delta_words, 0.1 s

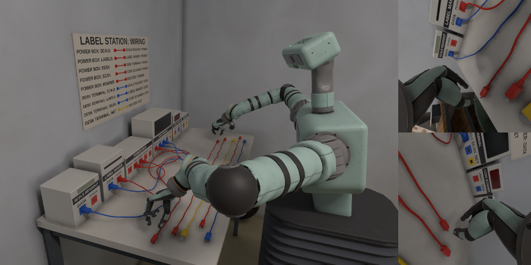R 131 514 1427, 12 90 41, -96 0 29, 12, tips 13 22 104, 13 57 106, 5 36 62. L -111 514 625, -13 90 -42, 95 -1 -30, 12, tips 13 -22 104, 13 -56 105, 5 -37 62. Base. Camera 574, 1 34 94, 100 -4 0

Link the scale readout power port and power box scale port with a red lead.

R left 1 down 29 away 1 tipaway 0 open 1t500500500i500500500m500500500 L left 2 down 30 away 1 tipaway 0 open 1t501501500i500500500m500500500 B500500500
